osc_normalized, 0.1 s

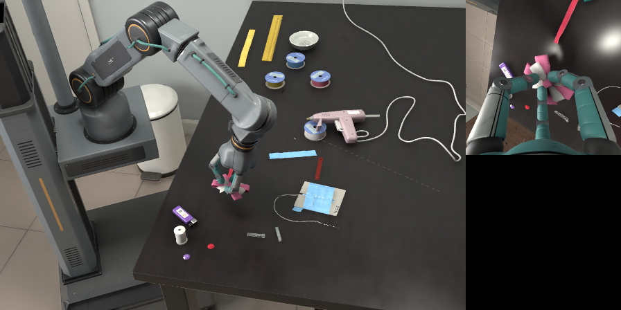R 325 -431 831, -28 19 -94, 77 -53 -34, 18, tips 0 -16 145, 17 7 146, -16 7 146. Camera 137 -1488 1878, 14 73 -66, 96 -27 -9

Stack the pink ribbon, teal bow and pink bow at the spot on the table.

[0.045, 0.130, 0.013, 0.000, 0.000, 0.000, 0.95, 0.000, 0.000, 0.000, 0.000, 0.000, 0.000, 0.000, 0.000, 0.000]
